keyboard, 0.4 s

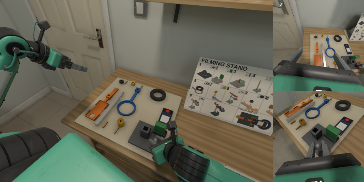R 76 513 259, -31 68 66, 90 -1 43, 22. L -259 290 484, 46 67 58, 79 -1 -61, 110. Base. Head 34 42. Camera 599, 0 68 74, 100 0 0

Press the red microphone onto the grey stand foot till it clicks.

R> d1 z18
